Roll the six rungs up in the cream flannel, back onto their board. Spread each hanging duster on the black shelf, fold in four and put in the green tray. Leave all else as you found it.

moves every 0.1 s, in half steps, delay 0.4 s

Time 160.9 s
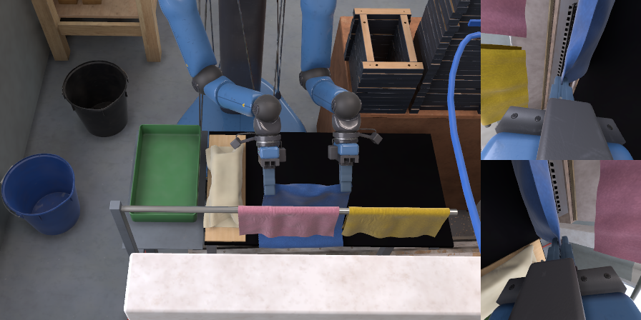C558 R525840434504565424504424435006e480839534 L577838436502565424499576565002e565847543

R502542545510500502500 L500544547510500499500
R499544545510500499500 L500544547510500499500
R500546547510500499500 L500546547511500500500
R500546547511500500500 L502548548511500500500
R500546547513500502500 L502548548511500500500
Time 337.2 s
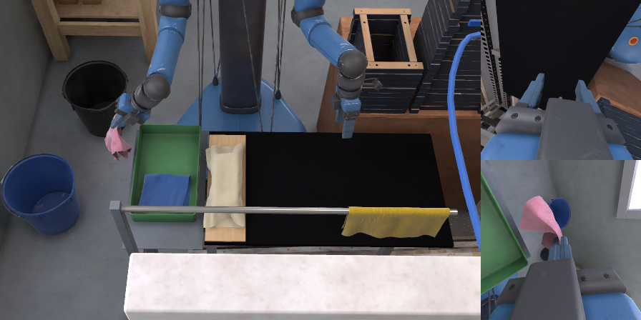C558 R408856502436576497424436501003e455812583 L583846492503597476488524596064e558812579

hold
hold
R499500499499500496500
R499500499499500490500
R497500500499500482500
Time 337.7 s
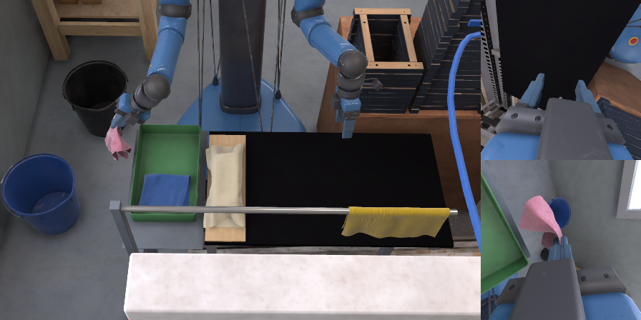C558 R408856502436576497424436501003e455812583 L583846492503597476488524596064e558812579

R497502500499500476500
R496502501499500473500
R497502500498498469500
R497502500498498469500
R497500500499500470500
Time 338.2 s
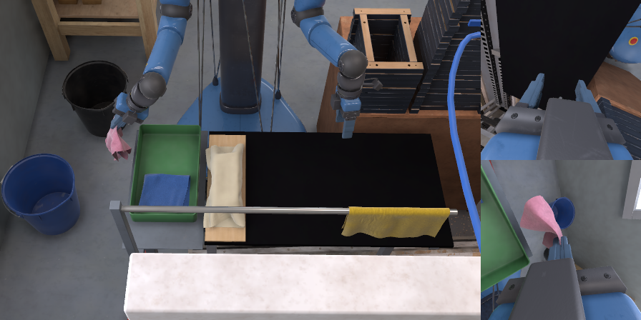C558 R408856502442581497419442502003e455812582 L583846492503597476488524596064e558812579

R500502500499500470500
R501502499498500469500
R503504500498500469500
R503506500498500469500
R504506502499500470500
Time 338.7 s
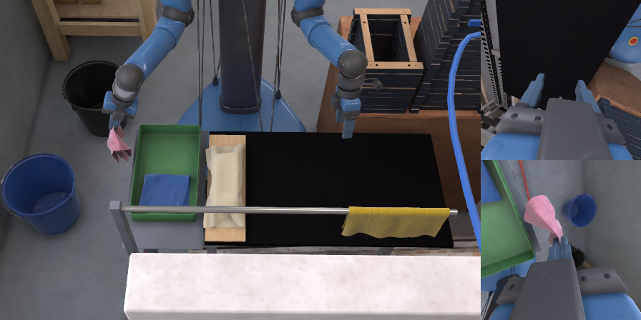C558 R407857502467594495406467502003e457812578 L583846492503597476488524596064e558812579

R503502500499500473500
R503502500499500479500
R501502499499500487500
R501500501500500494500
hold
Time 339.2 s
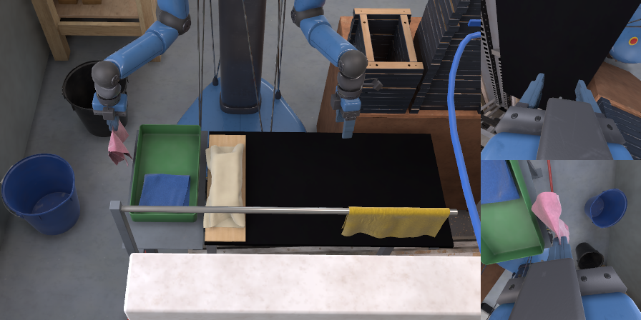C558 R408858502496600493400496502003e454813571 L583846492503597476488524596064e558812579

R500500500
hold
hold
hold
hold
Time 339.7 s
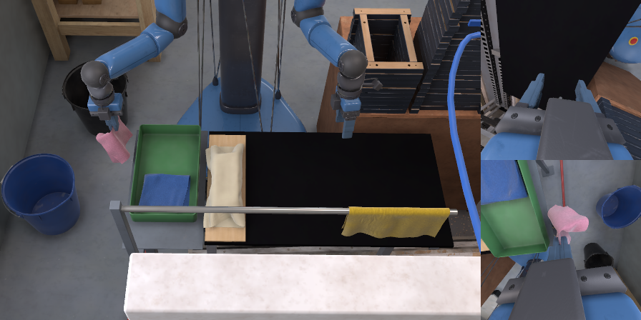C558 R408859502507600493400507502003e452813568 L583846492503597476488524596064e558812579

R500498500499500499500
hold
hold
hold
hold
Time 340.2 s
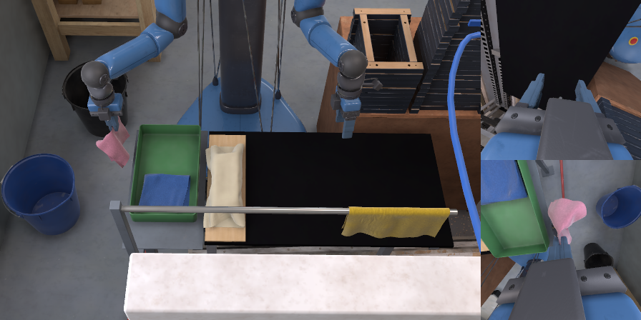C558 R408859502507600493400507502003e452813568 L583846492503597476488524596064e558812579

hold
hold
hold
hold
hold
